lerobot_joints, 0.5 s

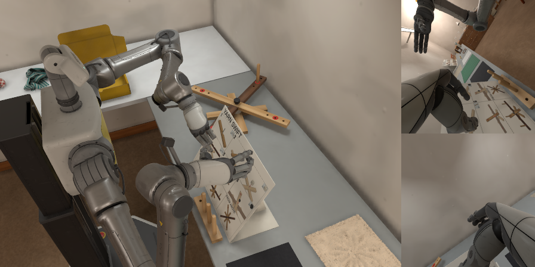R joints 12 63 55 129 -95 91 -93, 422 -370 456, 53 73 -43, 81 -59 0, 104, tips 9 -10 133, 25 112 135, 7 113 135, -11 113 131. L joints 85 38 -73 136 50 -54 28, 451 -135 259, 37 -17 -91, 9 98 -15, 24, tips 14 -23 134, 16 -79 135, 7 -47 80, -11 -43 71. Torso joints 686. Base. Camera 183 -953 1125, 21 70 -69, 94 -34 -6
{"right_j1.pos": 12.4, "right_j2.pos": 63.0, "right_j3.pos": 54.9, "right_j4.pos": 129.3, "right_j5.pos": -95.1, "right_j6.pos": 91.3, "right_j7.pos": -92.6, "right_grip.pos": 100, "right_thumb_x.pos": 8.8, "right_thumb_y.pos": -10.0, "right_thumb_z.pos": 133.1, "right_index_x.pos": 24.9, "right_index_y.pos": 112.3, "right_index_z.pos": 134.9, "right_middle_x.pos": 6.5, "right_middle_y.pos": 112.7, "right_middle_z.pos": 135.3, "right_ring_x.pos": -11.4, "right_ring_y.pos": 113.1, "right_ring_z.pos": 131.3, "left_j1.pos": 85.2, "left_j2.pos": 38.2, "left_j3.pos": -73.1, "left_j4.pos": 135.9, "left_j5.pos": 50.3, "left_j6.pos": -54.1, "left_j7.pos": 27.6, "left_grip.pos": 23, "left_thumb_x.pos": 14.0, "left_thumb_y.pos": -23.0, "left_thumb_z.pos": 134.2, "left_index_x.pos": 16.1, "left_index_y.pos": -78.9, "left_index_z.pos": 135.4, "left_middle_x.pos": 7.0, "left_middle_y.pos": -47.3, "left_middle_z.pos": 79.6, "left_ring_x.pos": -10.7, "left_ring_y.pos": -43.2, "left_ring_z.pos": 71.0, "t1.pos": 686.3, "forward.pos": 0.0, "left.pos": 0.0, "turn_left.pos": 0.0}

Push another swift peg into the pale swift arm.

{"right_j1.pos": 12.0, "right_j2.pos": 62.2, "right_j3.pos": 54.9, "right_j4.pos": 129.7, "right_j5.pos": -95.4, "right_j6.pos": 91.2, "right_j7.pos": -92.9, "right_grip.pos": 100, "right_thumb_x.pos": 8.8, "right_thumb_y.pos": -9.9, "right_thumb_z.pos": 133.1, "right_index_x.pos": 24.9, "right_index_y.pos": 112.2, "right_index_z.pos": 134.9, "right_middle_x.pos": 6.5, "right_middle_y.pos": 112.7, "right_middle_z.pos": 135.4, "right_ring_x.pos": -11.4, "right_ring_y.pos": 113.0, "right_ring_z.pos": 131.4, "left_j1.pos": 81.0, "left_j2.pos": 21.8, "left_j3.pos": -81.7, "left_j4.pos": 128.8, "left_j5.pos": 37.7, "left_j6.pos": -54.4, "left_j7.pos": 26.4, "left_grip.pos": 23, "left_thumb_x.pos": 13.7, "left_thumb_y.pos": -23.2, "left_thumb_z.pos": 134.2, "left_index_x.pos": 16.1, "left_index_y.pos": -78.0, "left_index_z.pos": 135.4, "left_middle_x.pos": 7.0, "left_middle_y.pos": -47.4, "left_middle_z.pos": 79.8, "left_ring_x.pos": -10.8, "left_ring_y.pos": -43.6, "left_ring_z.pos": 70.5, "t1.pos": 690.8, "forward.pos": 0.0, "left.pos": 0.2, "turn_left.pos": 0.0}
